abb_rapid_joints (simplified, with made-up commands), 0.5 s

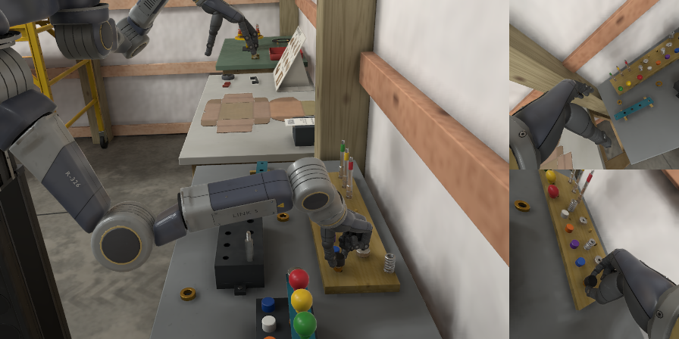R joints 10 40 -20 59 36 -68 -40, 620 -113 53, -1 0 -100, 71 71 -1, 10, tips 15 29 124, 15 64 125, 6 44 72, -10 40 64, -21 39 57. L joints 84 82 -50 114 82 -96 24, 403 353 371, 0 0 -100, -100 0 0, 96, tips 15 12 123, 21 -106 124, 4 -106 125, -13 -107 122, -28 -104 102. Torso joints 675. Base. Camera 482 -848 598, -2 90 -43, 100 1 -4
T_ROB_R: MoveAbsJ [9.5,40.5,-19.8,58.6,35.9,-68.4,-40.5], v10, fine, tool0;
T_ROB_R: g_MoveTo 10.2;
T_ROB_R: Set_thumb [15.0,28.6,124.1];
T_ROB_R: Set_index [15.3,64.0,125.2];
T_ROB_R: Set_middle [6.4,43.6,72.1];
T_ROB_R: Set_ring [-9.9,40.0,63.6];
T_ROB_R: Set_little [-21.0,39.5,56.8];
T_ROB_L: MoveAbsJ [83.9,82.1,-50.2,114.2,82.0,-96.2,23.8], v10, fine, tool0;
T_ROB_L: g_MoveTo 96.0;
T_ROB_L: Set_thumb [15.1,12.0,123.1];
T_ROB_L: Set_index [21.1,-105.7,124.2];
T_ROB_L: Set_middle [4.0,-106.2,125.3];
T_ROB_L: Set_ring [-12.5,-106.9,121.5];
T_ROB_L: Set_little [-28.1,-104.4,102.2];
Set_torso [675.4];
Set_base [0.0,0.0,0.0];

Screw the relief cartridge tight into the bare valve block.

T_ROB_R: MoveAbsJ [9.6,40.6,-19.8,58.9,35.8,-68.8,-40.3], v10, fine, tool0;
T_ROB_R: g_MoveTo 0.0;
T_ROB_R: Set_thumb [17.0,45.7,119.1];
T_ROB_R: Set_index [18.3,47.6,120.4];
T_ROB_R: Set_middle [6.5,43.7,67.2];
T_ROB_R: Set_ring [-9.8,39.9,58.8];
T_ROB_R: Set_little [-20.7,39.5,53.3];
Set_base [0.1,0.0,0.0];
